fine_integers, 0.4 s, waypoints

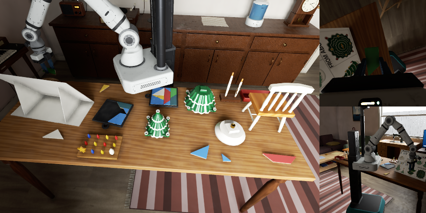R 579 -139 146, 0 0 -100, -65 -76 1, 38. Base. Camera 327 980 774, -29 -64 -71, -92 39 2
57946,-13871,14604,29397,-10915,-23,3817,0,0,0

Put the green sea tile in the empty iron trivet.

57767,-13730,14745,29456,-10818,31,2838,-6675,-1143,898
